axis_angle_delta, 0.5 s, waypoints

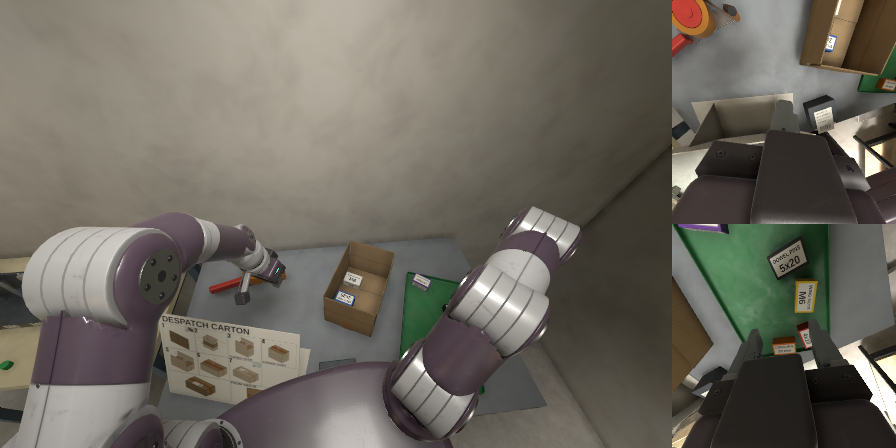R 245 -511 173, 1 2 -100, -55 -84 -2, 67. L 407 42 347, 11 -22 -97, -61 -79 11, 0. Base. Camera 19 -23 961, 66 -18 -73, -26 -97 0

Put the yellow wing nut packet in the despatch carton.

right position: -2.3 -3.8 -6.5; rotation: -0.09 0.03 -1.00 10.6
left position: 0.0 0.1 0.0; rotation: 0.78 -0.29 -0.55 0.5; gripper: 0.0
base: 0.0 0.0 0.0
